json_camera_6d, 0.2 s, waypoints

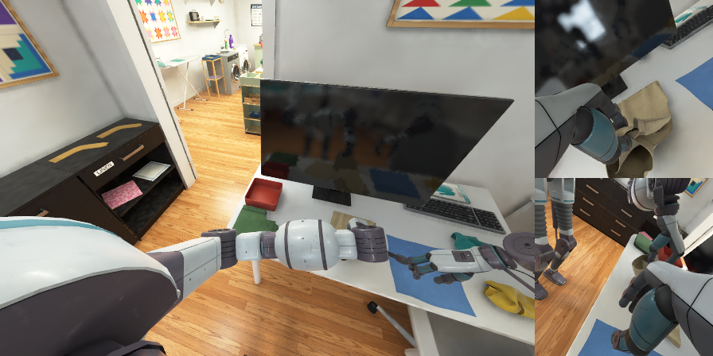R 549 337 609, 0 73 68, -94 -22 24, 43, tips 21 26 153, 30 90 155, 6 90 154. L 337 257 712, 1 70 72, -33 68 -66, 0, tips 24 -53 151, 30 -73 155, 6 -70 153. Base. Head 25 43. Camera 1080, 0 -73 -68
{"right": {"position": [0.549, 0.337, 0.609], "rotation": [-0.329, 0.641, -0.693, -0.944, -0.224, 0.241], "gripper": 0.043, "thumb": [0.021, 0.026, 0.153], "index": [0.030, 0.090, 0.155], "middle": [0.006, 0.090, 0.154]}, "left": {"position": [0.337, 0.257, 0.712], "rotation": [0.944, 0.226, -0.240, -0.329, 0.680, -0.655], "gripper": 0.000, "thumb": [0.024, -0.053, 0.151], "index": [0.030, -0.073, 0.155], "middle": [0.006, -0.070, 0.153]}, "base": [0.000, 0.000, 0.000], "head": [0.442, 0.747]}

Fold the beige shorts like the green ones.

{"right": {"position": [0.549, 0.337, 0.609], "rotation": [-0.329, 0.641, -0.693, -0.944, -0.224, 0.241], "gripper": 0.043, "thumb": [0.021, 0.026, 0.153], "index": [0.030, 0.090, 0.155], "middle": [0.006, 0.090, 0.154]}, "left": {"position": [0.340, 0.243, 0.709], "rotation": [0.944, 0.226, -0.240, -0.329, 0.680, -0.655], "gripper": 0.000, "thumb": [0.026, -0.078, 0.138], "index": [0.029, -0.051, 0.145], "middle": [0.007, -0.062, 0.149]}, "base": [0.000, 0.000, 0.000], "head": [0.442, 0.747]}
